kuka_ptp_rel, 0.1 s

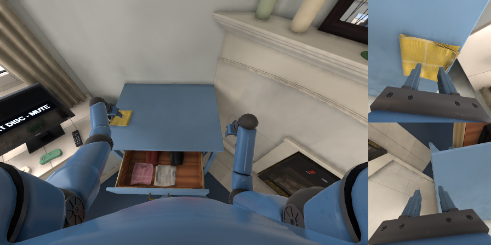R joints 10 3 116 3 -104 -9, 489 -276 287, 27 0 -96, 0 100 0, 44. L joints 26 42 43 10 -68 -31, 675 473 217, 33 -1 -94, 3 100 0, 42. Torso joints 679. Base. Head 0 56. Camera 101 0 987, 56 0 -83, 0 -100 0

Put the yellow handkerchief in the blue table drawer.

L: PTP_REL {A1 -0.05, A2 1.11, A3 -2.98, A4 0.24, A5 1.87, A6 -0.52}
